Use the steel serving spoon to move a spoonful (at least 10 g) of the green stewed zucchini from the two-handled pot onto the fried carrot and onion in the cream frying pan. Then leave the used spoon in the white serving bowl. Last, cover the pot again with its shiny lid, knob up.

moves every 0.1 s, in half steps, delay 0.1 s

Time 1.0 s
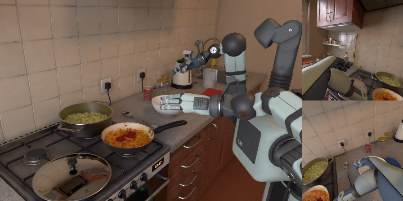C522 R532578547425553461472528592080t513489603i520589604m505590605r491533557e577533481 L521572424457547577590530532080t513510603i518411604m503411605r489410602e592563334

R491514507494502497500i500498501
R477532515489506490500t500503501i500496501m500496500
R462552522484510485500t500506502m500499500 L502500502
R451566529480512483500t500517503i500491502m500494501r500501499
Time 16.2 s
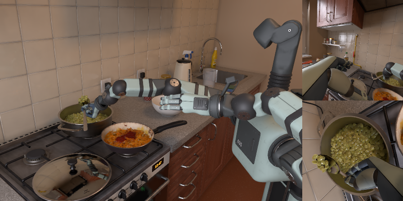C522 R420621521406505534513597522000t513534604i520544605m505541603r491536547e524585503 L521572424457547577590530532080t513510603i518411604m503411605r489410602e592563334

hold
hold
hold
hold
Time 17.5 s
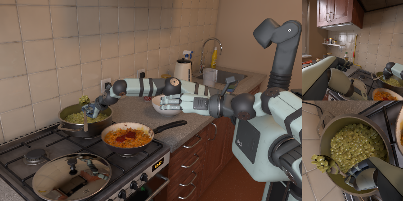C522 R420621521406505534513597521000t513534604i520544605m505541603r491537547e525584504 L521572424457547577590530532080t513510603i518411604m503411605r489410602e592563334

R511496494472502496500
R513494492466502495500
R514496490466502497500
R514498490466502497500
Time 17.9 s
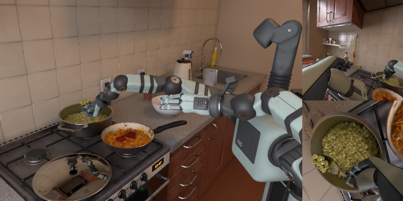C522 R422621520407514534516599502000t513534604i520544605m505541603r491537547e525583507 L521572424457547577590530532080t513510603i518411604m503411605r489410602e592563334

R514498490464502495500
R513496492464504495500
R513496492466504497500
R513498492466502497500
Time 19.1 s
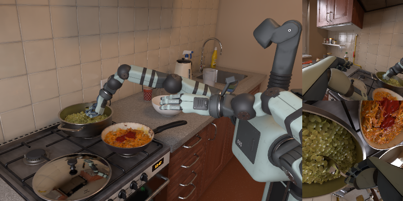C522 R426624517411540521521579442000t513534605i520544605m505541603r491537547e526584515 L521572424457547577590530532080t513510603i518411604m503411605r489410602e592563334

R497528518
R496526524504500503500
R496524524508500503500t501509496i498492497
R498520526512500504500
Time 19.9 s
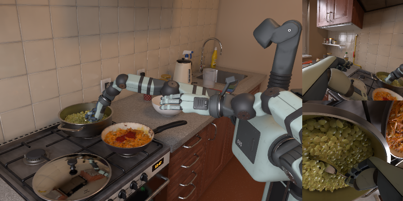C522 R422635528410535526519585450000t512533604i520542605m505541604r491537547e524592512 L521572424457547577590530532080t513510603i518411604m503411605r489410602e592563334

R498506524510500502500
R499504522510500502500
R497502520512500504500
R497502518514500504500
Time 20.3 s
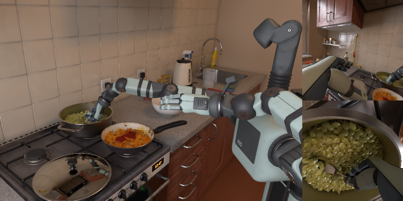C522 R421636532409532528518588456000t513534604i519542605m505541604r491537547e524594511 L521572424457547577590530532080t513510603i518411604m503411605r489410602e592563334

R500500514517500505500t501507498r500499501e499500504
R501494506523500506500t500505499e503488509
R504490501527500506500t500504499i500497499m500501500r500499502
R507486495531500507500
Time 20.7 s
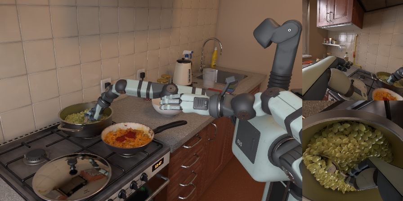C522 R419636535408524532515594470000t513534605i519542605m505541604r491536547e524592514 L521572424457547577590530532080t513510603i518411604m503411605r489410602e592563334

R508480489533500507500m500499500
R510474485535500507500m500499500r500500501
R511472483535500507500
R511468479531500507500
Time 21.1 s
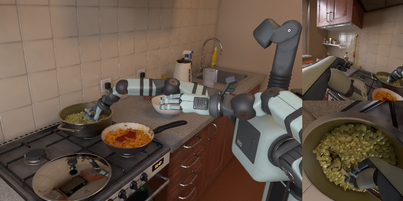C522 R420631533407511536510599495000t513534604i520542606m505541604r491536549e526587517 L521572424457547577590530532080t513510603i518411604m503411605r489410602e592563334

R512468474527500506500t500506498
R513466470521500505500t500507497m500498499
R515466468517500505500t501508497i498496498r500500499
R512474476514502504500t501509497m500497499r500500498
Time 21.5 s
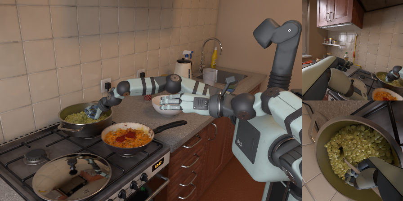C522 R422625528407501537506599511000t513535604i520542605m505541604r491536549e527583516 L521572424457547577590530532080t513510603i518411604m503411605r489410602e592563334

R508482485510502502500t501510497i498495498
R505492493t501510496m499496498r500501499
R504496499r500501499
Rt501508497m500497498
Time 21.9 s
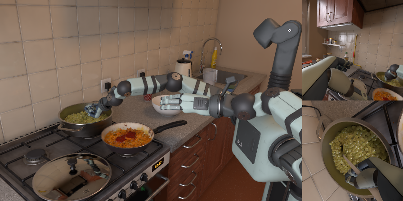C522 R423621524407497537504598519000t513537604i520542605m505541605r491536547e527581514 L521572424457547577590530532080t513510603i518411604m503411605r489410602e592563334

Rt500504499i499496499m500499500
Rt500503499r500499501
Rr500499502
hold
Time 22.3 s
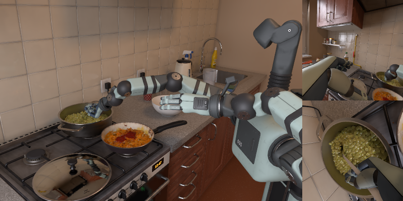C522 R423621524407497537504598519000t513536604i520543606m505542605r491536547e527581514 L521572424457547577590530532080t513510603i518411604m503411605r489410602e592563334

Rr500499502
hold
hold
hold
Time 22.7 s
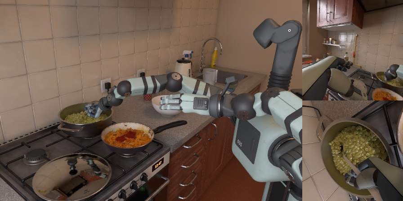C522 R423621524407497537504598519000t513536604i519542605m505541605r492535549e527581514 L521572424457547577590530532080t513510603i518411604m503411605r489410602e592563334

hold
hold
hold
hold
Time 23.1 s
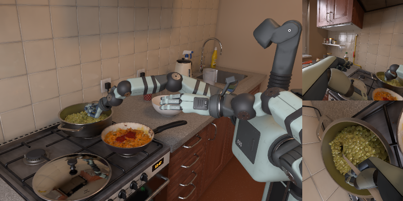C522 R423621524407497537505598519000t513536604i519542605m505541605r492535550e527581514 L521572424457547577590530532080t513510603i518411604m503411605r489410602e592563334

hold
hold
hold
hold
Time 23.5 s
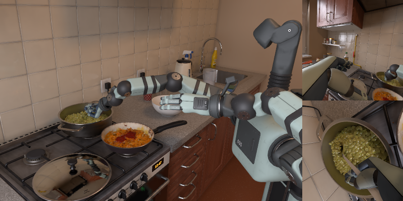C522 R423621524407497537505598519000t513536604i519542605m505541605r492535550e527581514 L521572424457547577590530532080t513510603i518411604m503411605r489410602e592563334

hold
hold
hold
hold
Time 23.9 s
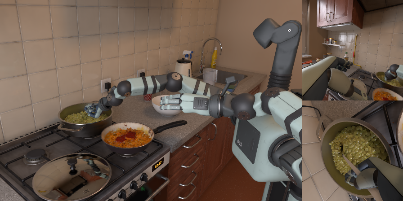C522 R423621524407497537505598519000t513536604i519542605m505541605r492535550e527581514 L521572424457547577590530532080t513510603i518411604m503411605r489410602e592563334

hold
hold
hold
hold
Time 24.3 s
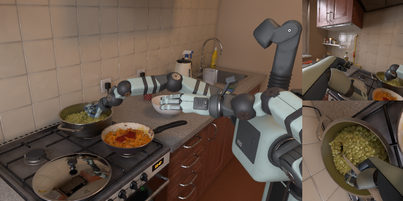C522 R423621524407497537505598519000t513536604i519542605m505541605r492535550e527581514 L521572424457547577590530532080t513510603i518411604m503411605r489410602e592563334

hold
hold
hold
hold
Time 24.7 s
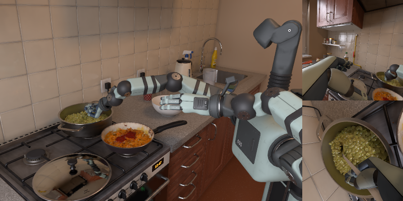C522 R423621524407497537505598519000t513536604i519542605m505541605r492535550e527581514 L521572424457547577590530532080t513510603i518411604m503411605r489410602e592563334

hold
hold
hold
hold
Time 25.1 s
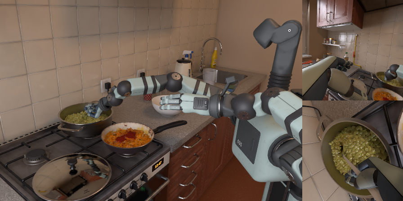C522 R423621524407497537505598519000t513536604i519542605m505541605r492535550e527581514 L521572424457547577590530532080t513510603i518411604m503411605r489410602e592563334

hold
hold
hold
hold
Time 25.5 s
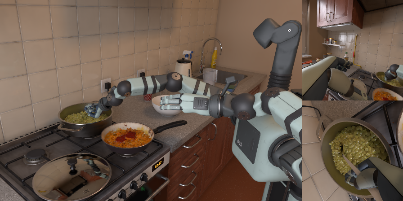C522 R423621524407497537505598519000t513536604i519542605m505541605r492535550e527581514 L521572424457547577590530532080t513510603i518411604m503411605r489410602e592563334

hold
hold
hold
hold
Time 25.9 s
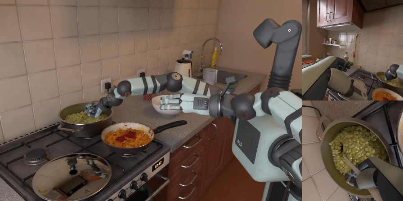C522 R423621524407497537505598519000t513536604i519542605m505541605r492535550e527581514 L521572424457547577590530532080t513510603i518411604m503411605r489410602e592563334

hold
hold
hold
hold
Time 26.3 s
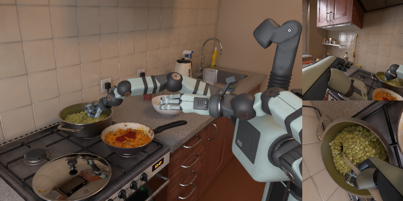C522 R423621524407497537505598519000t513536604i519542605m505541605r492535550e527581514 L521572424457547577590530532080t513510603i518411604m503411605r489410602e592563334

hold
hold
hold
hold
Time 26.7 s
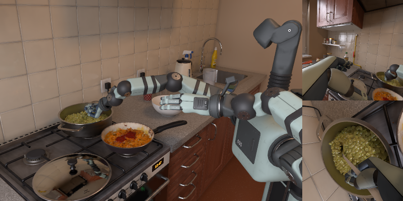C522 R423621524407497537505598519000t513536604i519542605m505541605r492535550e527581514 L521572424457547577590530532080t513510603i518411604m503411605r489410602e592563334

hold
hold
hold
hold
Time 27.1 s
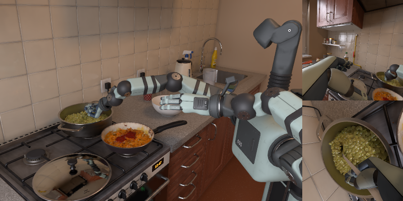C522 R423621524407497537505598519000t513536604i519542605m505541605r492535550e527581514 L521572424457547577590530532080t513510603i518411604m503411605r489410602e592563334

hold
hold
hold
hold
